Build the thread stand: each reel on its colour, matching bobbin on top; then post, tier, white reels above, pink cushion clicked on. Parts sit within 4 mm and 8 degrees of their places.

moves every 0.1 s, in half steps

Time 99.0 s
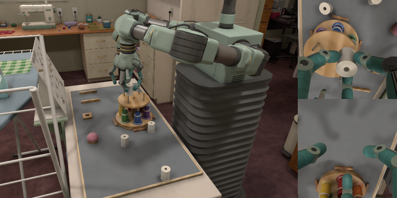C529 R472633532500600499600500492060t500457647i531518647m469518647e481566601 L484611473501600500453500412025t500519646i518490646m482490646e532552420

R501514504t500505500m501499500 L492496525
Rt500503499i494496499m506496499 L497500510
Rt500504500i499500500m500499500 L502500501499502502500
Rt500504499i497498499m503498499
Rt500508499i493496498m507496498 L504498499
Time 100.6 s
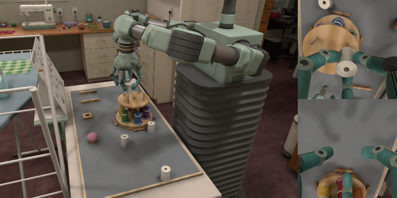C529 R472634531500600500600500491050t500467646i529517646m471516647e480567601 L483611475500600500453500412025t500519646i518490646m482490646e530552423

L502516499
L502516499
L502518499
L502528499
L504540499
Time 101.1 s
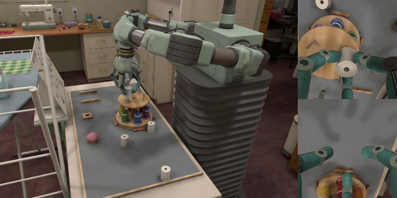C529 R472634531500600500600500491050t500467646i529517646m471516647e480567601 L482617475500600500453500412025t500519646i518490646m482490646e530555423

L504544499
L502540499
L502526499
hold
hold
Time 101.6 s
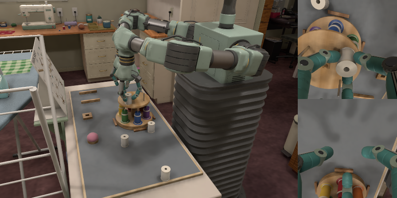C529 R472634531500600500600500491050t500467646i529517646m471516647e480567601 L482624475500600500453500412025t500519646i518490646m482490646e529560422

hold
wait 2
Li487505494m513507493
L505498497
hold
L505498497
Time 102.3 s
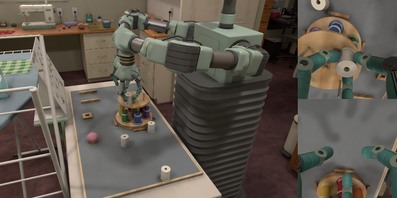C529 R472634531500600500600500491050t500467646i529517646m471516647e480567601 L483624475500600500453500412025t500519646i518490646m482490646e529560422

hold
hold
L502496499t500496499i493503497m507504497
L502494499t500499500i499500500m501500500
Lt500501500i501499500m499499500
L502490499t500502500i502499500m498499500
